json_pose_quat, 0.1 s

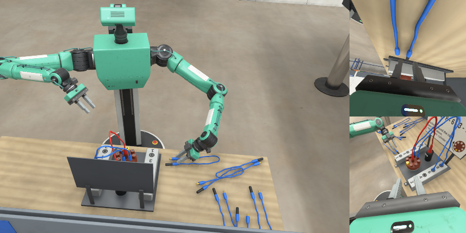R 467 -182 313, 43 60 -68, 81 -58 0, 34. L 638 254 52, -6 -71 -70, 100 -7 -2, 28. Base. Camera 1588 13 1219, -73 16 -66, 18 98 4
{"right": {"position": [0.467, -0.182, 0.313], "rotation": [0.185, -0.814, -0.419, -0.357], "gripper": 0.034}, "left": {"position": [0.638, 0.254, 0.052], "rotation": [0.259, 0.673, 0.630, -0.289], "gripper": 0.028}, "base": [0.000, 0.000, 0.000]}

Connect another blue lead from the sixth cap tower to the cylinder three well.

{"left": {"position": [0.638, 0.251, 0.046], "rotation": [0.258, 0.673, 0.630, -0.289]}}
